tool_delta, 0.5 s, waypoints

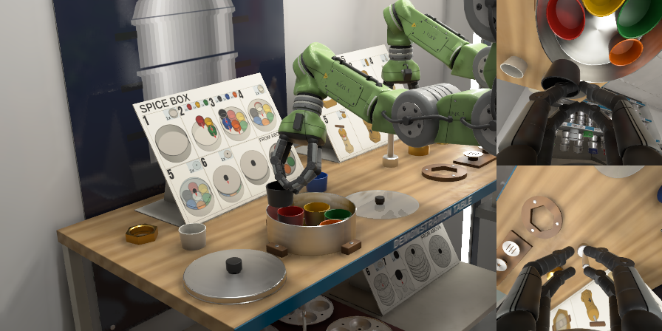R 370 416 1600, 0 100 0, -100 0 -1, 13, tips 18 -14 146, 18 14 147, -18 14 146, -18 -14 146. L 61 433 1170, -26 85 -46, 92 8 -38, 0, tips 18 5 145, 18 -7 146, -18 -4 145, -18 6 145. Base. Camera 562, -2 31 95, 100 6 0

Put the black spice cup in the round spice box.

R500501500500500500501t500500500i500500500m500500500r500500500 L505503502498500498500t500480487i500531480m500530479r500470480 B500500500
